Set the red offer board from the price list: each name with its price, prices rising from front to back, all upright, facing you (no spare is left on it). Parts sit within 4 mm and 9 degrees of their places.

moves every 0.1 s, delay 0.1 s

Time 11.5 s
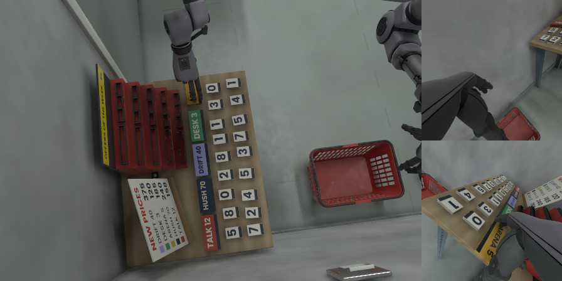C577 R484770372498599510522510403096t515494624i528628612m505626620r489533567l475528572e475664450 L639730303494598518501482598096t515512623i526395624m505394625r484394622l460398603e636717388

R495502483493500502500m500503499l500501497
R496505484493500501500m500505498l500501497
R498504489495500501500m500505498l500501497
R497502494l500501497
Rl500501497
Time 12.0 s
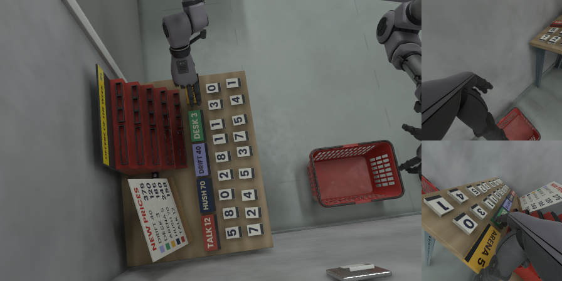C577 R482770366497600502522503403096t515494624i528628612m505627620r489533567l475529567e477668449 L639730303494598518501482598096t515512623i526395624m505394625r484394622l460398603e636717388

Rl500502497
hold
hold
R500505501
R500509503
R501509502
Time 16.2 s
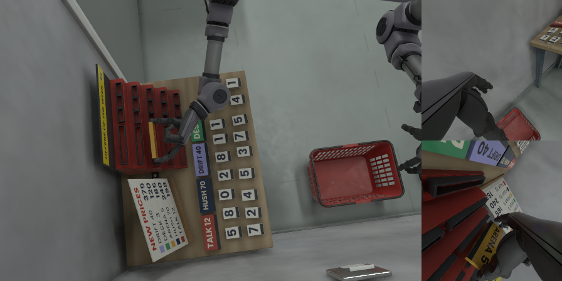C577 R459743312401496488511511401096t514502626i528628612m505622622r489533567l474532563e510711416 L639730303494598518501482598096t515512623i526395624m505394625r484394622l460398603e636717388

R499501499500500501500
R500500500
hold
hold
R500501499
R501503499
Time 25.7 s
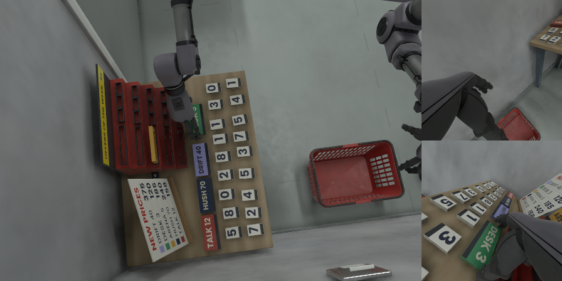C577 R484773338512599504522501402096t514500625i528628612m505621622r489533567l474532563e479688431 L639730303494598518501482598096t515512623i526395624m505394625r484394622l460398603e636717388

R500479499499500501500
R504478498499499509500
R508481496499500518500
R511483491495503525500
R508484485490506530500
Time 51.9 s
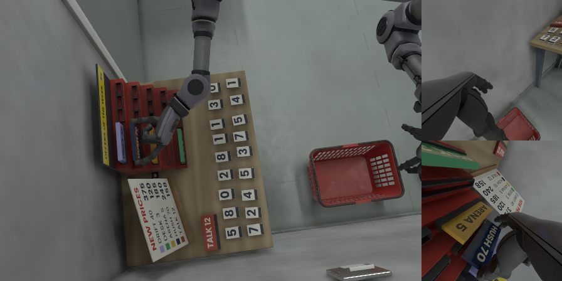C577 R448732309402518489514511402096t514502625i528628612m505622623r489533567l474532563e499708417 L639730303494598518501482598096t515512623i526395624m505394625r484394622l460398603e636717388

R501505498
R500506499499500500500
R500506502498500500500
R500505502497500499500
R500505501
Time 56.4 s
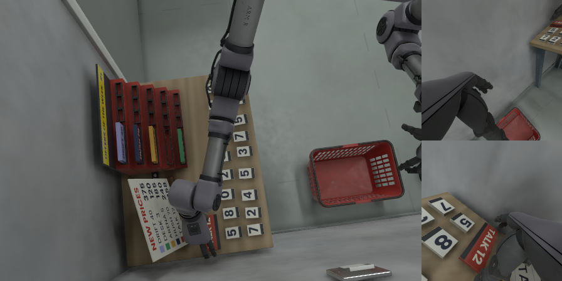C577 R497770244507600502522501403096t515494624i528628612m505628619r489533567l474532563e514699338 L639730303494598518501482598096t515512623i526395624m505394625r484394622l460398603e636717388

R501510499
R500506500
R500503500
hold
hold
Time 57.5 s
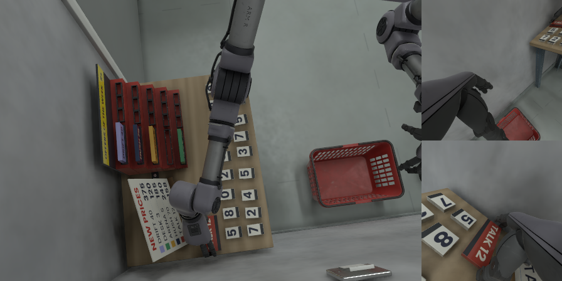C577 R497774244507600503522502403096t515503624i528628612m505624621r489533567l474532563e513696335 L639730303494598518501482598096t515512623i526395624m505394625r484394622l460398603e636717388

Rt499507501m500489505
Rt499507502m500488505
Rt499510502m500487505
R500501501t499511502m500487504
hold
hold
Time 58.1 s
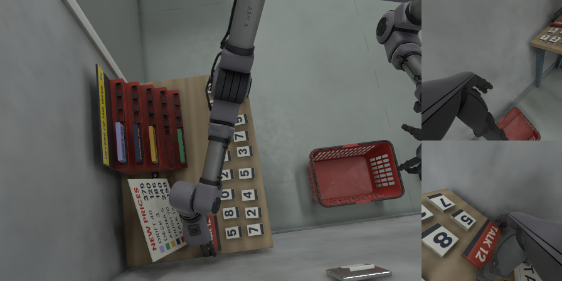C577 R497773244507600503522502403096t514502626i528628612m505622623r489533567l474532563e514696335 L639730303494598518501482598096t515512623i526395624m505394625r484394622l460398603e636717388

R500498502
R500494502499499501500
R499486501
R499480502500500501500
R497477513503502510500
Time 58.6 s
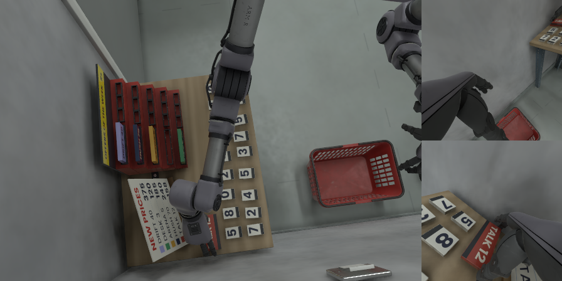C577 R497770244506600503523501403096t514501626i528628612m505622623r489533567l474532563e514698338 L639730303494598518501482598096t515512623i526395624m505394625r484394622l460398603e636717388

R495478528505504520500
R495478542504506529500
R492476551503507535500
R488476556502507537500
R485478559501507538500
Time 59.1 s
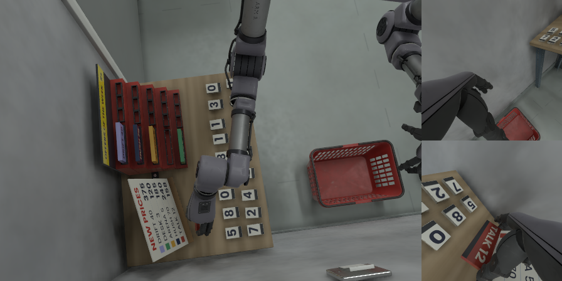C577 R492757263462592509510514401096t513501626i528628612m505622623r489533567l474532563e526711356 L639730303494598518501482598096t515512623i526395624m505394625r484394622l460398603e636717388

R481481560499505538500
R478484561498501538500
R476489562496496538500
R475496561496491537500
R476506553498487531500
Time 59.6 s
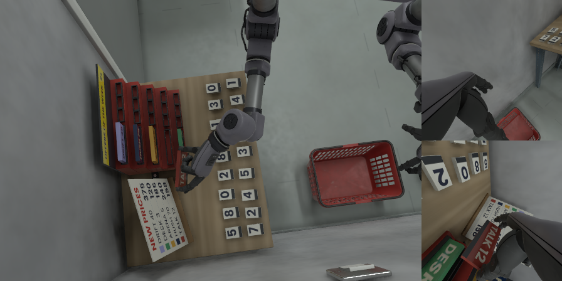C577 R477746298410543504500509400096t514501626i528628612m505622623r489533567l474532563e535717398 L639730303494598518502482598096t515512623i526395624m505394625r484394622l460398603e636717388

R477512543501486524500
R481513529502489516500
R486510518502493510500
R492505509501497505500
R496503504501499502500
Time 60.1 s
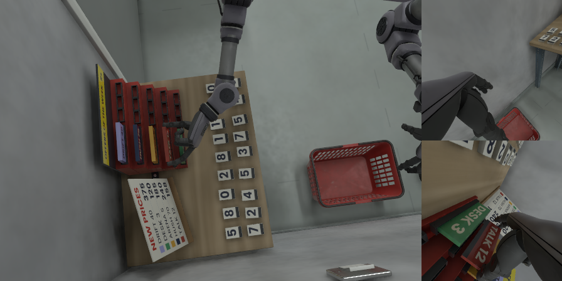C577 R468750312402518488514512402096t514501626i528628612m505622623r489533567l474532563e520713416 L639730303494598518502482598096t515512623i526395624m505394625r484394622l460398603e636717388

hold
hold
R500500500
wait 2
R500501500499501500500
R501502499499502500500
R501504498
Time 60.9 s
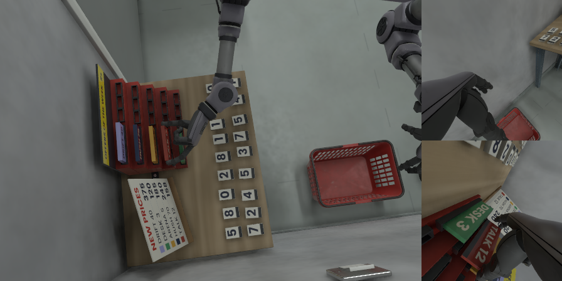C577 R467750312402517489514512402096t514501626i528628612m505622623r489533567l474532563e518713417 L639730303494598518501482598096t515512623i526395624m505394625r484394622l460398603e636717388

R501505497
R500505499498500500500
R500505502497500500500
R500506502497500500500
R500505501498500500500
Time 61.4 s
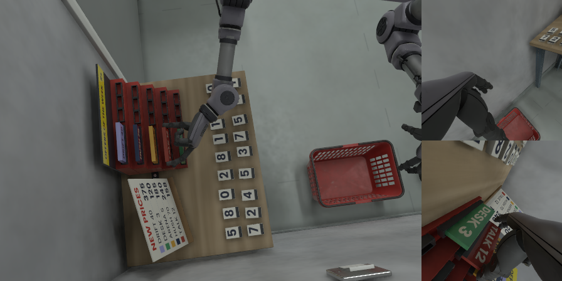C577 R468753312402517489512509401096t513501626i528628612m505621623r489533567l474532563e519713415 L639730303494598518501482598096t515512623i526395624m505394625r484394622l460398603e636717388

hold
hold
hold
Rt503488497m500509496
Rt505485497m500512495
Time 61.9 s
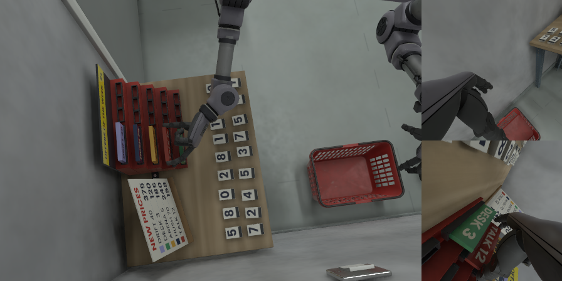C577 R468754312402517489512507401096t514501626i528628612m505621623r489533567l474532563e518713415 L639730303494598518501482598096t515512623i526395624m505394625r484394622l460398603e636717388

Rt506484496m500513493
Rt501495499m500505497
Rt498504501m500498501
Rt496507502m500495503
hold
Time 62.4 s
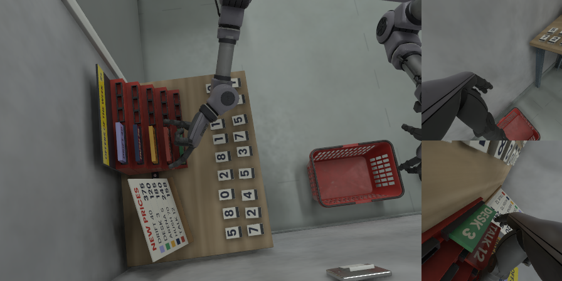C577 R468754312402517489512507401096t517489623i528628612m505632618r489533567l474532563e518713415 L639730303494598518501482598096t515512623i526395624m505394625r484394622l460398603e636717388

hold
hold
R509497502t500501500
R517494503
R519492503
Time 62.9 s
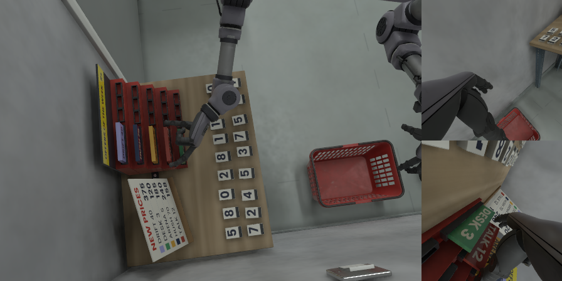C577 R470753313402517489512507401096t515494624i528628612m505629620r489533567l474532563e519713416 L639730303494598518501482598096t515512623i526395624m505394625r484394622l460398603e636717388

R515491501
R508494500
hold
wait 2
Ri500499501m500498501
Rt500498500i499494505m500477506
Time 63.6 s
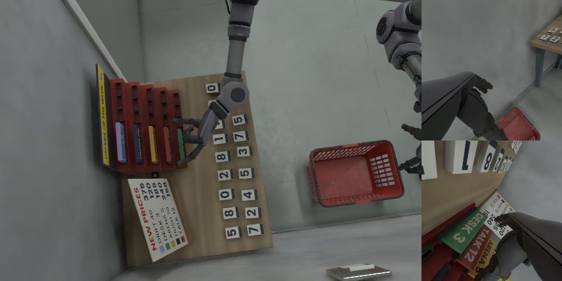C577 R475750313402517489512507401096t515494624i528628612m505629620r489533567l474532563e525713418 L639730303494598518501482598096t515512623i526395624m505394625r484394622l460398603e636717388

Rt500496500i498486509m500441498r500502500l500501499
Rt500495499i498481510m500423469r500505499l499503499
Rt500496499i498484508m500444454r499506499l499503500
Rm500474462r500505499l499504498
Rm500494483l499503498
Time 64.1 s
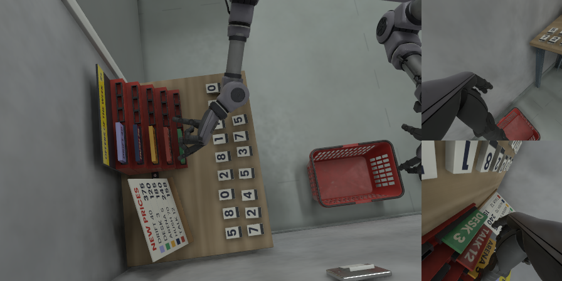C577 R475750313402517489512507401074t515488623i526607624m505547587r489538566l474534562e525713418 L639730303494598518501482598096t515512623i526395624m505394625r484394622l460398603e636717388

Rm500498493
Rm500500495
R504501503500500494500t500503501i500497501
R510503507500500485500t500507501i499493501
R514504514500503477500t500510501i499490501
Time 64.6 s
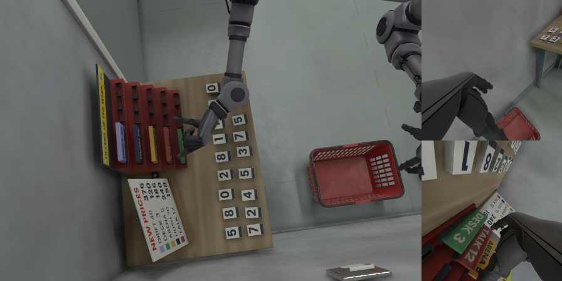C577 R476751314403520489513507401071t515488623i526604625m505544575r489540566l473537560e526713418 L639730303494598518501482598096t515512623i526395624m505394625r484394622l460398603e636717388

R513503523500508471500t500510500i499490500
R512504529501510468500t500510500i499491500
R512508532502509467500t500510500i499490500
R514512530501505467500t500511500i499490500
R516514526500502466500t500511500i499489500
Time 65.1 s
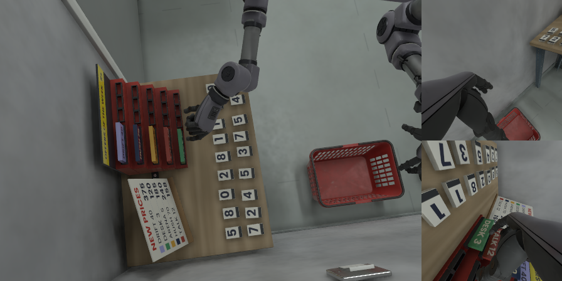C577 R484756328429570501503504400045t515505624i524586626m505544574r489540566l473537560e535708430 L639730303494598518501482598096t515512623i526395624m505394625r484394622l460398603e636717388

R516513522500500465500t500503500i500498500
R515511519499498465500t500513499i499488499m500500498r500501498l500501498
R513510518500497464500t499500500i500498500m500499500r500500501l500501500
R509509519502499464500t500502500i500497500r500500501
R504509518504501464500t500499500i500502500m500500501l500500501
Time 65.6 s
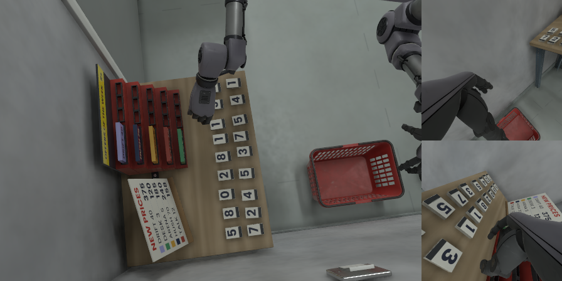C577 R493763338477597500507501400026t515518624i523574626m505544573r489540565l473538559e515700440 L639730303494598518502482598096t515512623i526395624m505394625r484394622l460398603e636717388

R499511517506503466500
R498512516507505467500t500501500
R498512512504507471500
R500510506501506478500
R503509503499505485500
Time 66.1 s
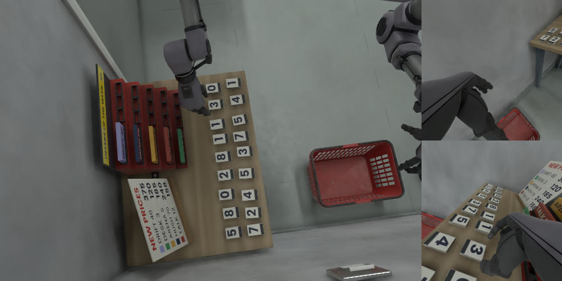C577 R497768347536593508504507400028t515517624i523576626m505544574r489540566l473538560e478682438 L639730303494598518502482598096t515512623i526395624m505394625r484394622l460398603e636717388

R503505500498503492500
R503503500499502496500
hold
hold
hold
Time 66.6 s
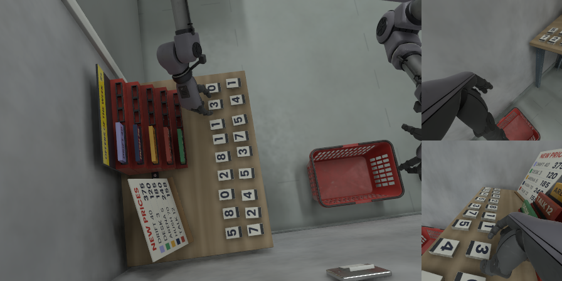C577 R499771348550587504500505400028t515517624i523576626m505544574r489540566l473538560e475681436 L639730303494598518501482598096t515512623i526395624m505394625r484394622l460398603e636717388

R500506499t500503500i500497500
R501510499t500505500i500495500
R502509500
R500505500t500504500i500495500
Rt500503500i500495500
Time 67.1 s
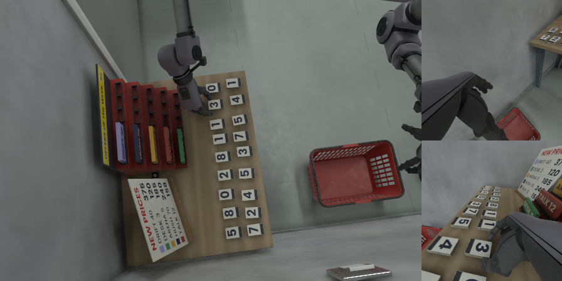C577 R499774348550587504500505400022t515521624i523572626m505544574r489540566l473538560e478684436 L639730303494598518501482598096t515512623i526395624m505394625r484394622l460398603e636717388

Rt499503500i499495500
Rt499504500i500495500
R501500500t499500500i500499500
R501493500t499506499i500496499m500500499r500500499l500500499
R499484499500500501500t499511498i499491497m500500497r500500497l500500497
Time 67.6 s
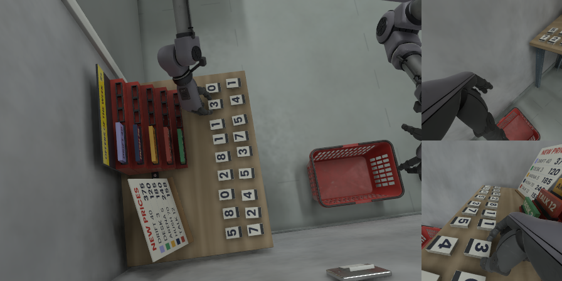C577 R499774347550587505500506400020t516521625i522567626m505544574r489540566l473538560e478684436 L639730303494598518501482598096t515512623i526395624m505394625r484394622l460398603e636717388

R488475495502497508500t500510498
R479469489506494516500t502505499i500495499m500500497r500500497
R474464482507494523500t503506499m500500497r500500497l500500498
R472462478507497528500t503508498i500493498m500500497r500500497l500500498
R467461478504503532500t501509498i499491497m500500497r500500497l500500498
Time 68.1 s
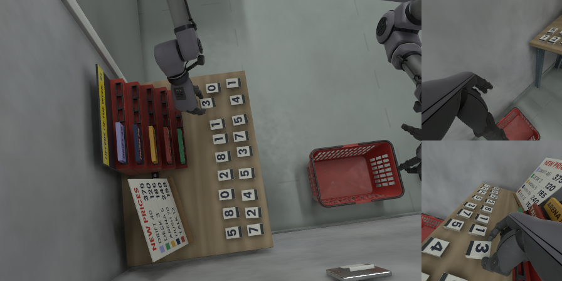C577 R491761344531594513504512401018t515522624i522567626m505544570r489540562l473538556e467674433 L639730303494598518501482598096t515512623i526395624m505394625r484394622l460398603e636717388

R462463479499508534500t501510498i499490497m500500497r500501497l500500498
R460463483494510535500t501511498i499489497m500500497l500501498
R459463486491510535500t502512498i499488497m500500497r500501498l500501498
R460466491489506534500m500500497r500501498l500501498
R459467494488501535500m500501498l500501498
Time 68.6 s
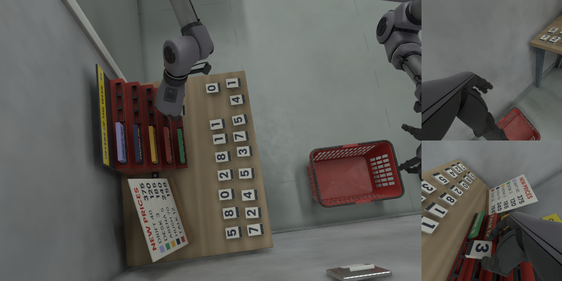C577 R470741333474596509485506401017t515523624i522566625m505544565r488541558l473539553e468677431 L639730303494598518501482598096t515512623i526395624m505394625r484394622l460398603e636717388

R461472496490496535500m500501498r500501498
R462477497491493534500
R462482498492492531500
R462487499494491528500
R469490498495493521500
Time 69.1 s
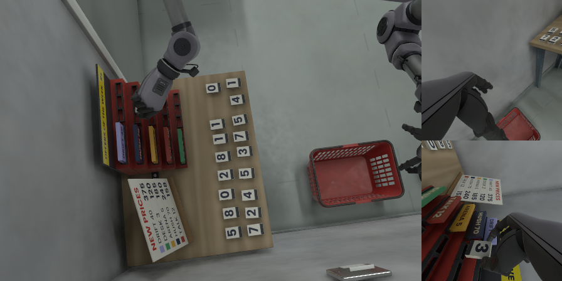C577 R448725329425565489496479402018t515523624i522566625m505545563r488542556l472540551e462668431 L639730303494598518501482598096t515512623i526395624m505394625r484394622l460398603e636717388

R479493498496496513500t502508499i499492498r500501500l500501500
R488495498497498507500t502505500i499496499
R493498500m500500502r500500502l500500501
R497499500499500501500t502505499r500499502
Rm500500503r500499502l500499502
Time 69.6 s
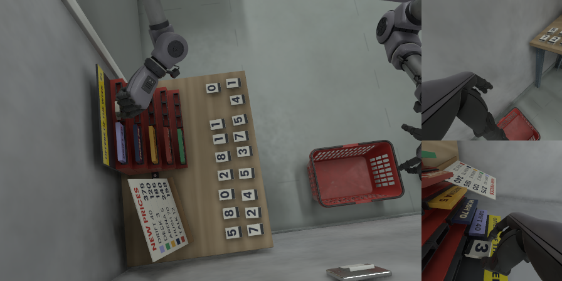C577 R437721328413545479510473404019t516522625i522567625m505545563r488543556l472540551e455658425 L639730303494598518501482598096t515512623i526395624m505394625r484394622l460398603e636717388

hold
hold
R503500500503501501500
R506500499504501502500
R505502499503500501500
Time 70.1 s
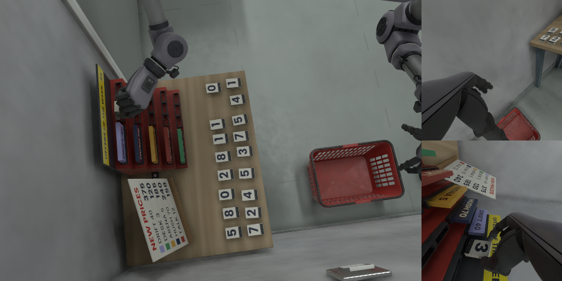C577 R437721328413545480509474404019t517522624i522567626m505545566r488542558l472539553e456660426 L639730303494598518501482598096t515512623i526395624m505394625r484394622l460398603e636717388

R502504500
R499505501
R500506502
R500505499504500500500
R499505495508500500500
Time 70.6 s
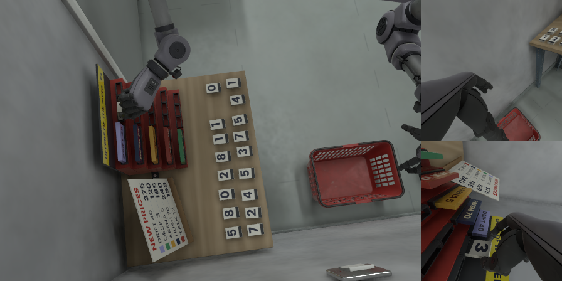C577 R438723328412544481509477403019t517522624i522567626m505545566r488542558l472539553e460666429 L639730303494598518501482598096t515512623i526395624m505394625r484394622l460398603e636717388

R499504495508500499500
R499503497506500498500
R498502498504499497500
R498502498503500496500
hold
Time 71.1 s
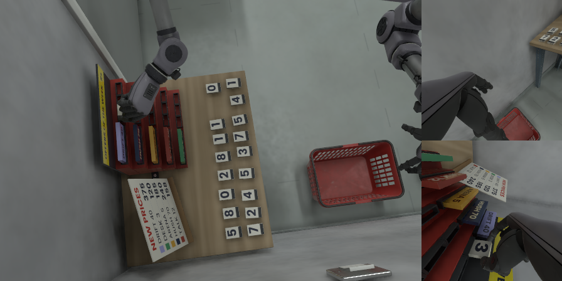C577 R437725326414548486509488401019t517522624i522567626m505545566r488542558l472539553e460667428 L639730303494598518501482598096t515512623i526395624m505394625r484394622l460398603e636717388

hold
hold
hold
Rt500504499i500496499r500500501
R499501500t500501500i500499500r500500501
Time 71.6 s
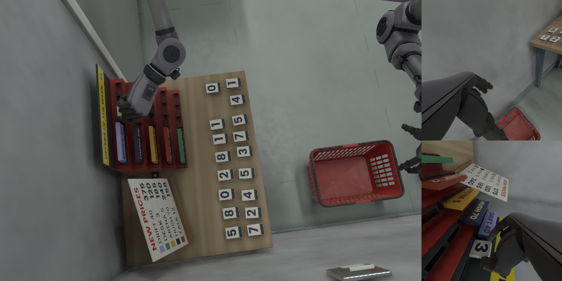C577 R437725326415550487509489401019t517522624i522567626m505545566r488542558l472539553e459666427 L639730303494598518501482598096t515512623i526395624m505394625r484394622l460398603e636717388

Rt500499500i500501500r500500499
Rr500500499
R502500501i500501500
R504499501t500499500i500501500
R508497501t500497500i500503500
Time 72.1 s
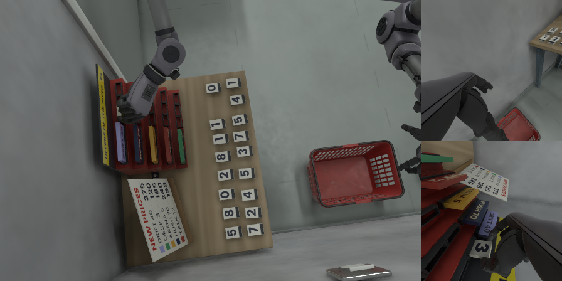C577 R437726326415550487509489401021t516520624i522568626m505545566r488542558l472539553e459667427 L639730303494598518501482598096t515512623i526395624m505394625r484394622l460398603e636717388

R513496500t500494500i501508500m500499502r500499503l500499502
R520501494499503496500t500496500m500499505r500499505l500499504
R528507486497505492500t499499500m500500506r500498506l500499504
R534510475495508490500m500500505r500499505l500499504
R534509466495509490500m500500504
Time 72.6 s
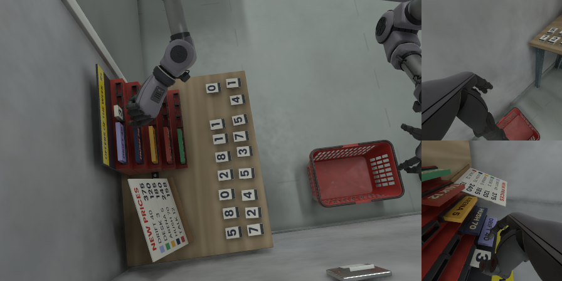C577 R446726324417555490504487401029t516516624i523576626m505544570r489541562l473538557e474684431 L639730303494598518501482598096t515512623i526395624m505394625r484394622l460398603e635717388

R535510459496511488500r500500502
R538514456499512485500
R541517455502511483500
R543519455504510481500
R544520458505508479500
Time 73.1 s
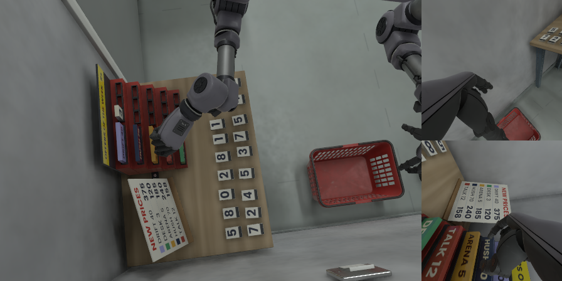C577 R466734304432573503480485403029t515517624i523577626m505544574r489540566l473538559e518716403 L639730303494598518501482598096t515512623i526395624m505394625r484394622l460398603e635717388

R543521461505506478500
R542522463505504477500
R541524463504502476500
R541526462502500475500
R538526462499498475500
